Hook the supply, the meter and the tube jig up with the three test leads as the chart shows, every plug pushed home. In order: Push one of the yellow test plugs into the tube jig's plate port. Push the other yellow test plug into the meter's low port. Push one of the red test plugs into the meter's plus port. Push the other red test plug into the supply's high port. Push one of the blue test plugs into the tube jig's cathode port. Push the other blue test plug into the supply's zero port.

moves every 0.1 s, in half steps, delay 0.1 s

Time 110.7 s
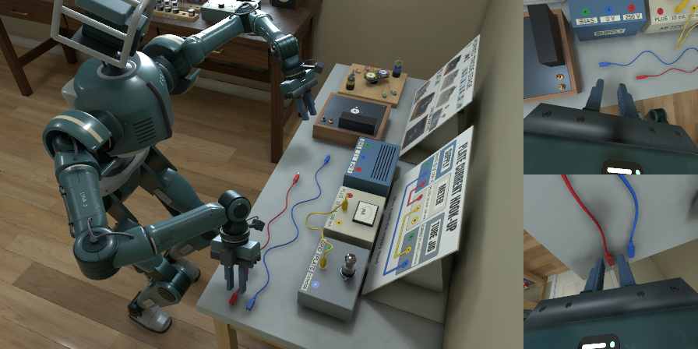C544 R481738390500590457590481460023e416685381 L536706522533589468431500428026e488665608

R495504491500498500500
R494504490
R494504490
R496506493
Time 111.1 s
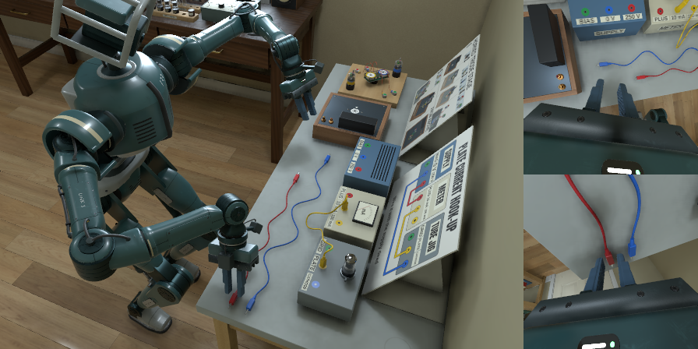C544 R480738388500590457590481461023e414685380 L536706522533589468431500428026e488665608

R498508497500498500500
R499510498
R498512497
R497510495
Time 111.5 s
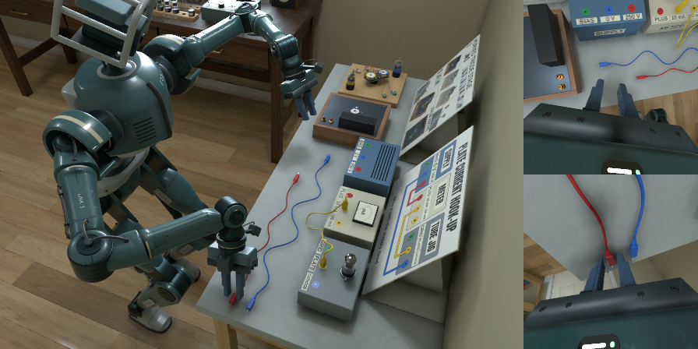C544 R480740388501590457590481462023e413686380 L536706522533589468431500428026e488665608

R496508493
R495506491
R500500500
hold
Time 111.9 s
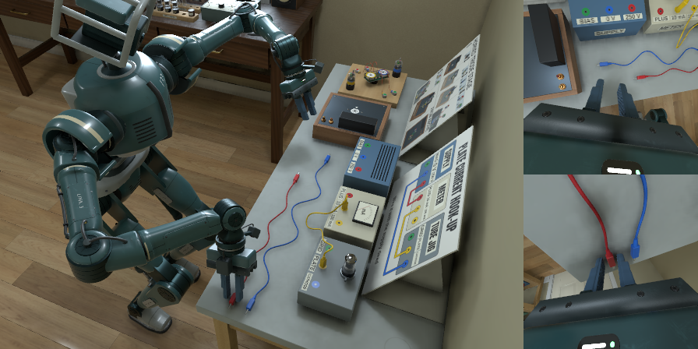C544 R479741387501590457590481461023e412686379 L536706522534589468431500428026e488665608

hold
hold
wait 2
R500500500500500500477
hold
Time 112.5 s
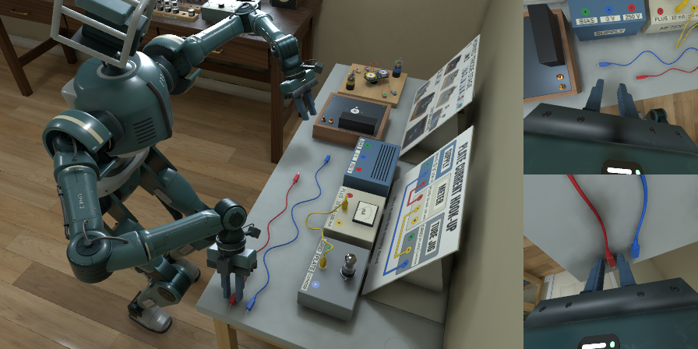C544 R479741387500590457590481461023e412686380 L536706522533589468431500428026e488665608

hold
hold
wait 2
R500492500502502499500
R500480500506506499500
